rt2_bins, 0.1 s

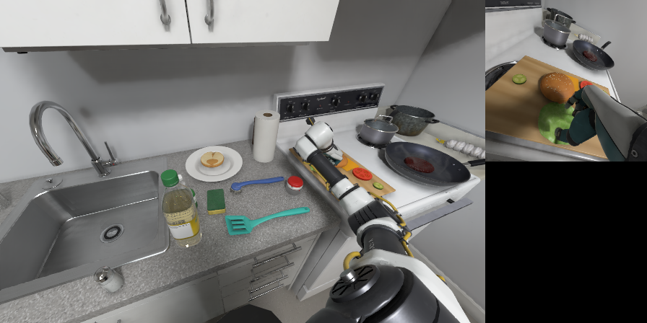R 395 -691 66, 22 -11 -97, -39 -92 2, 28, tips 15 17 125, 15 76 125, 7 44 74, -10 40 66, -21 39 60. Base. Head -33 37. Camera 80 -54 552, 65 -43 -63, -54 -84 1

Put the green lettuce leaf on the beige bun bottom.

0 127 130 128 129 128 128 182 128 128 128 128 128 128 128 128 128 128 128 128 128 128 128 128 128 128 128 128
